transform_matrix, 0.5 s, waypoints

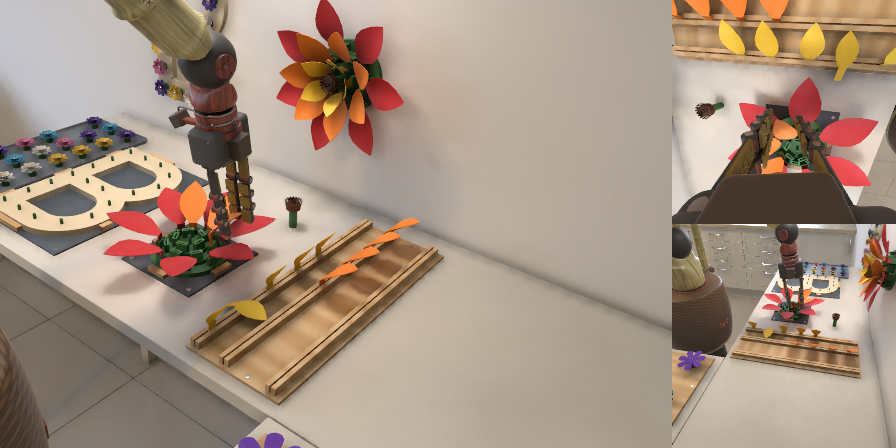R 572 56 93, 14 2 -99, -93 -33 -14, 35. Base. Camera 53 -737 647, 59 62 -51, 74 -66 6
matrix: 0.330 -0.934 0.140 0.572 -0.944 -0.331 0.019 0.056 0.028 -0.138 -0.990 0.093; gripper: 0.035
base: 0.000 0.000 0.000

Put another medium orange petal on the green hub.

matrix: 0.331 -0.933 0.142 0.570 -0.943 -0.333 0.010 0.057 0.038 -0.138 -0.990 0.085; gripper: 0.034
